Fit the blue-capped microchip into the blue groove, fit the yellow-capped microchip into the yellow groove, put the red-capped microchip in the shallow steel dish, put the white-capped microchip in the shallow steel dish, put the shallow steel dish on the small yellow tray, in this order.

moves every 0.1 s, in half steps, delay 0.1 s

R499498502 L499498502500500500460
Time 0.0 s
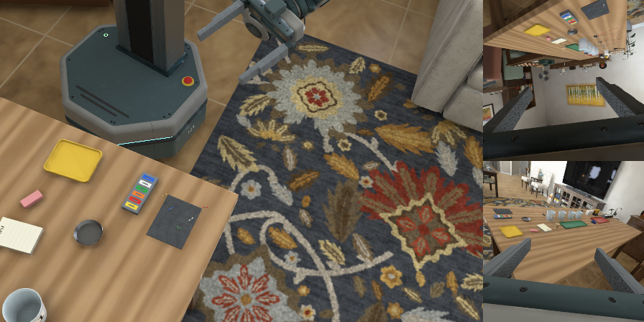C558 R337713455537526411410487458128e305752577 L509703433424525439563503423128e542755521

L496508498504498502460
L492524489508498506460
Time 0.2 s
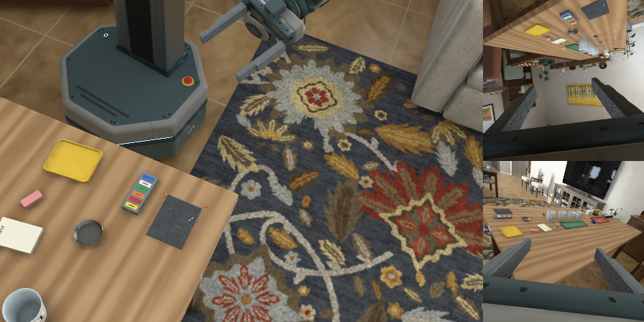C558 R337713455537526411410487458128e305752577 L509703433424525439563503423095e542755521

L483550473521494516460
L473578452535488528460
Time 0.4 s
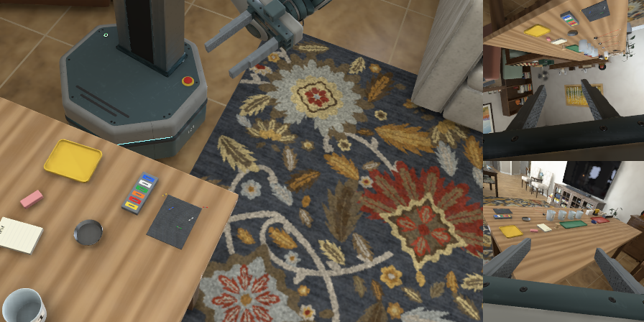C558 R337713455537526411410487458128e305752577 L508706432424525439564507423056e542755521

L464598431557480541462
L457606419577474552500e462524487
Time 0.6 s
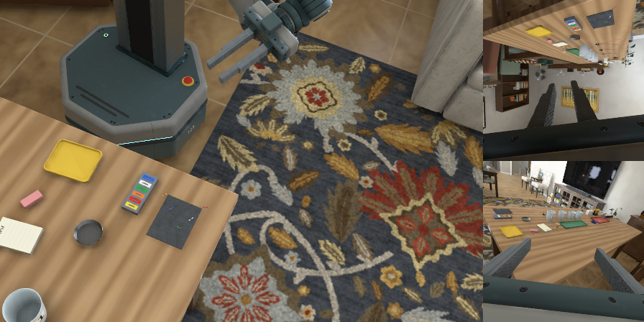C558 R337713455537526411410487458128e305752577 L505714426424525440565525429009e538758522

L453596412592468557500e473512470
L453582412601464557500e485500456
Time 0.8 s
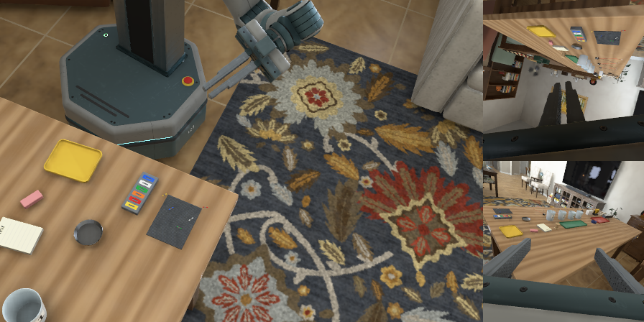C558 R337713455537526411410487458128e305752577 L502723419425528440564551443009e535760520

L455566418603458554500e498486444
R500498504 L460554422605454549500e506476433
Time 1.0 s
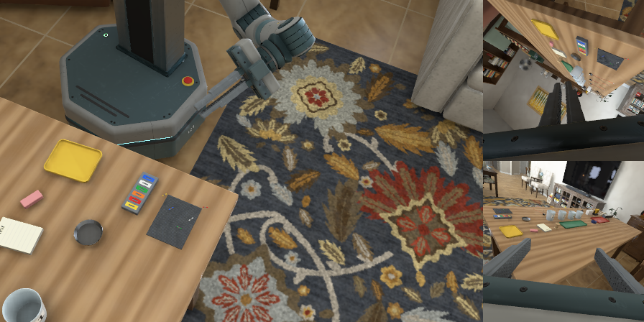C558 R337713454537526411410487458128e305752577 L499728413425532441560569460009e534760519

L461542428606450544500e510466424
L464534431607446538500e513458412
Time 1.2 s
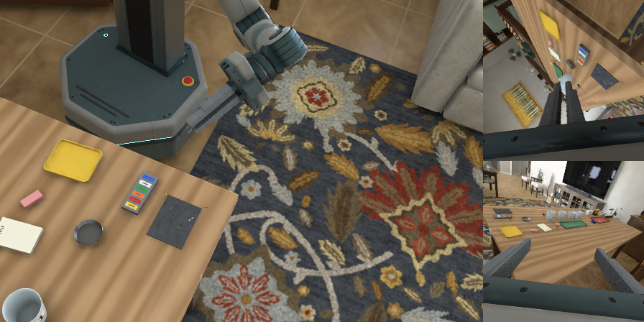C558 R337713455537526411410487458128e305752577 L495732407428539443553584490009e535758514

L465528434605442533500
L467524438604438525500
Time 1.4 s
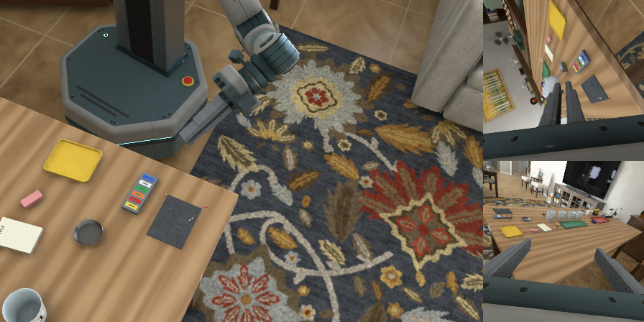C558 R337713455537526411410487458128e305752577 L492735401431548446542588524009e535755507

L468520440602432520500
L471518444599426514500e492428383
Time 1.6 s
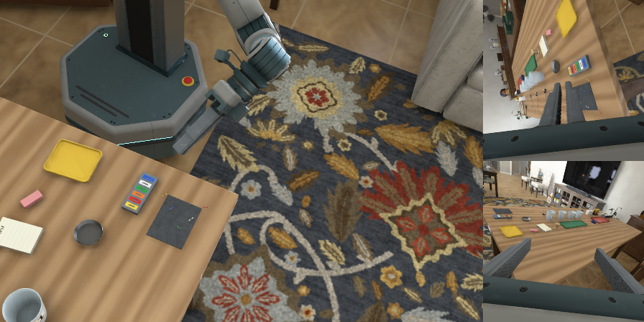C558 R337713455537526411410487458128e305752577 L489738396436559450529578555009e536751499

L472518447597420506500
L474518450593416499500e489404379
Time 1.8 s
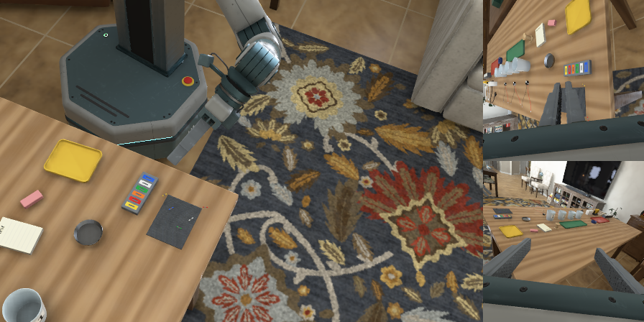C558 R337713455537526411410487459128e305752577 L487740391443570456513560579009e536745490

L477520454588414492500e479400381
L481524458580410486500
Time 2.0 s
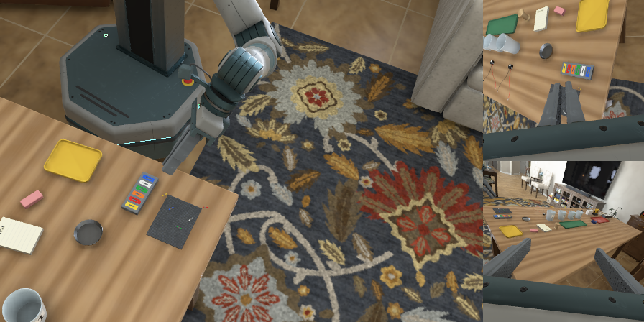C558 R337713455537526411410487459128e305752577 L484742386455583467488531594009e535734475

L483526464569416480500e442424395
L485530472556428480500e450432415
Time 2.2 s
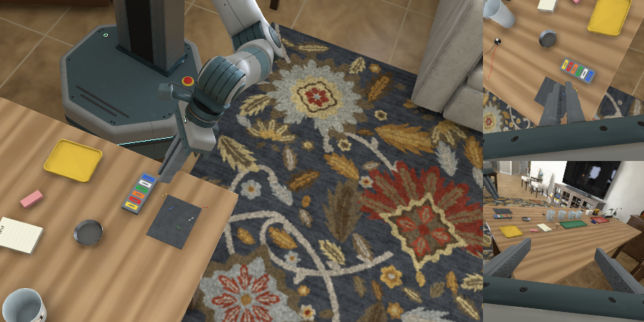C558 R337713455537526411410487459128e305752578 L483745382467591476466512593009e530728466

L490530481538448484500e471444444
L496532491e492466473
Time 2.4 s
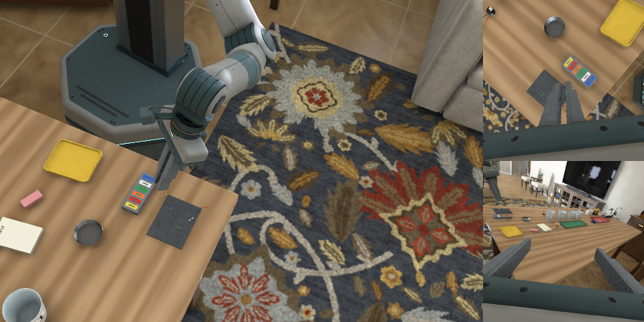C558 R337713455537526411410487459128e305752577 L482747380474595483454503589009e528725462

L499524497507488495500e502482492
hold
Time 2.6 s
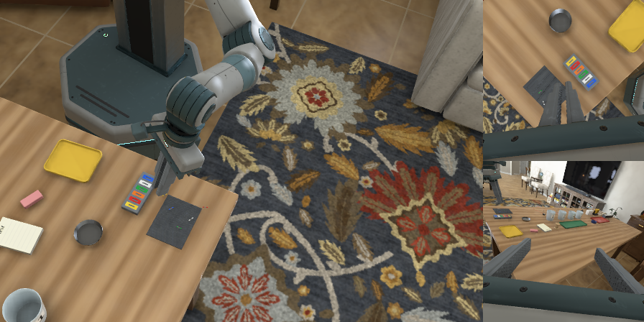C558 R337713455537526411410487458128e305752578 L482749379478597486447500584009e527721460

L497504501
hold
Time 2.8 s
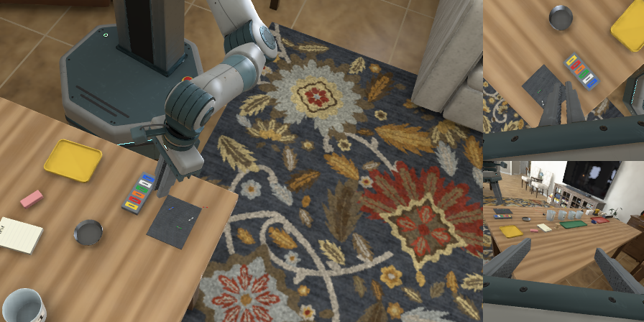C558 R337713455537526411410487458128e305752578 L482751379479597486446500584009e528720460

hold
hold
hold
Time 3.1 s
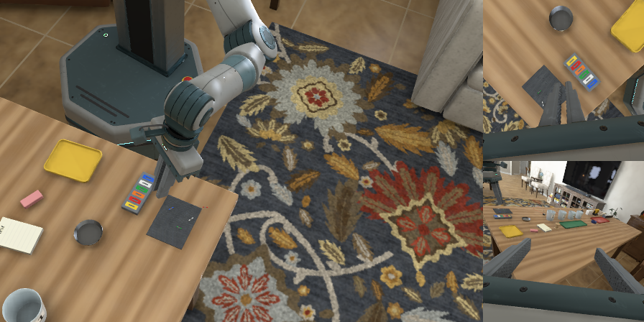C558 R337713455537526411410487458128e305751578 L481751379479597486446500584009e528720459

hold
L500496504
L499494506
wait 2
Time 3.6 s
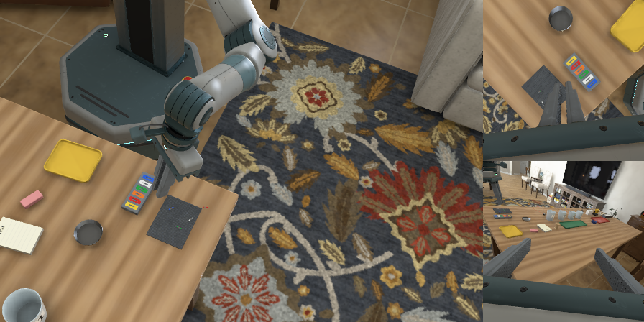C558 R337713455537526411410487458128e305751578 L481751379479597486446500584009e528720460

hold
L507508495494500511500
L515522490487500520500
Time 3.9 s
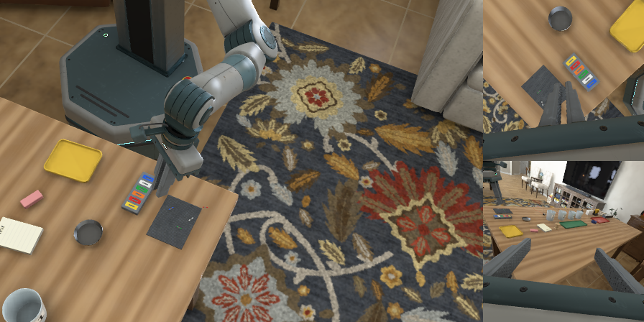C558 R337713455537526411410487458128e305751578 L481751380479597486446500584009e528720460

L522546484481498531500
L523560483477498535500
